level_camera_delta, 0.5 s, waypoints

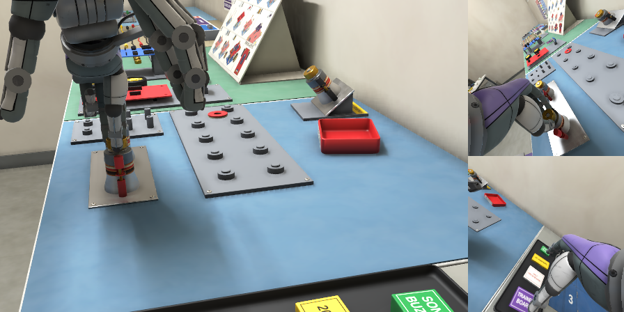R -95 92 381, 0 100 0, 97 0 22, 96, tips 15 -12 123, 21 106 124, 4 106 125, -13 107 122. L -169 232 723, 0 100 0, 24 0 -97, 19, tips 16 -30 124, 24 -65 125, 5 -63 124, -10 -43 56. Base. Camera 302, -1 34 94, 100 4 0

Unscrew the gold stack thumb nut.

R500500500 L501500500500576500507t500504500i500497500m500497500r500500500 B500500500
